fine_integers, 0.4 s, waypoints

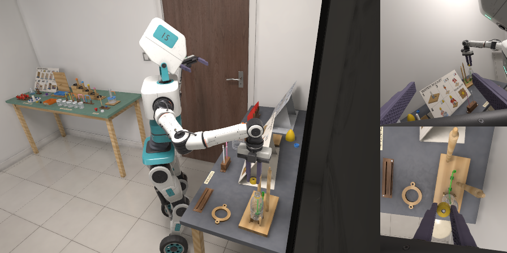R 425 -610 234, 1 2 -100, 86 -51 0, 29. L 290 254 515, 44 -89 -10, -89 -43 -12, 128. Base. Camera 156 -1478 987, 2 88 -47, 99 -7 -9
42489,-61003,23356,-27163,-15506,-254,2933,29003,25400,51503,15965,-11281,15522,12800,0,0,0

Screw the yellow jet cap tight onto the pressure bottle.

43326,-64329,21309,-27393,-15356,-19,2344,29006,25396,51501,15963,-11284,15517,12800,0,6,4
